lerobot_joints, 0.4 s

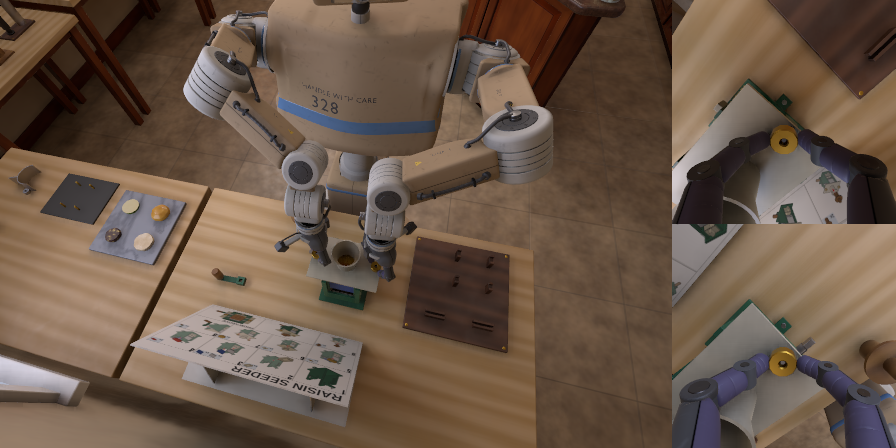R joints 115 -14 -124 78 -54 31 -41, 395 -18 140, 1 0 -100, -70 -71 0, 24, tips 0 -21 146, 0 19 146. L joints 110 10 -115 94 -67 18 39, 397 130 139, 0 0 -100, 70 72 -1, 23, tips 0 20 146, 0 -20 146. Torso joints 575. Base. Camera 706 143 913, -45 -15 -88, -25 97 -4
{"right_j1.pos": 115.4, "right_j2.pos": -13.7, "right_j3.pos": -124.5, "right_j4.pos": 78.0, "right_j5.pos": -54.3, "right_j6.pos": 31.0, "right_j7.pos": -41.2, "right_grip.pos": 19, "right_thumb_x.pos": 0.0, "right_thumb_y.pos": -21.1, "right_thumb_z.pos": 146.2, "right_index_x.pos": 0.0, "right_index_y.pos": 19.1, "right_index_z.pos": 146.3, "left_j1.pos": 110.4, "left_j2.pos": 9.6, "left_j3.pos": -114.8, "left_j4.pos": 93.7, "left_j5.pos": -67.3, "left_j6.pos": 18.3, "left_j7.pos": 39.2, "left_grip.pos": 18, "left_thumb_x.pos": 0.0, "left_thumb_y.pos": 20.1, "left_thumb_z.pos": 145.9, "left_index_x.pos": 0.0, "left_index_y.pos": -19.7, "left_index_z.pos": 146.3, "t1.pos": 575.0, "forward.pos": 0.0, "left.pos": 0.0, "turn_left.pos": 0.0}

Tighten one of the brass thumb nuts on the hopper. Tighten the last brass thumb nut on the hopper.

{"right_j1.pos": 111.3, "right_j2.pos": -12.5, "right_j3.pos": -118.1, "right_j4.pos": 75.0, "right_j5.pos": -63.3, "right_j6.pos": 27.5, "right_j7.pos": -13.6, "right_grip.pos": 4, "right_thumb_x.pos": 0.0, "right_thumb_y.pos": -1.6, "right_thumb_z.pos": 137.5, "right_index_x.pos": 0.0, "right_index_y.pos": -8.3, "right_index_z.pos": 133.6, "left_j1.pos": 112.8, "left_j2.pos": 8.4, "left_j3.pos": -118.6, "left_j4.pos": 94.6, "left_j5.pos": -63.2, "left_j6.pos": 20.1, "left_j7.pos": 8.0, "left_grip.pos": 4, "left_thumb_x.pos": 0.0, "left_thumb_y.pos": 1.3, "left_thumb_z.pos": 137.3, "left_index_x.pos": 0.0, "left_index_y.pos": 7.6, "left_index_z.pos": 133.7, "t1.pos": 575.0, "forward.pos": 0.1, "left.pos": 0.0, "turn_left.pos": 0.0}
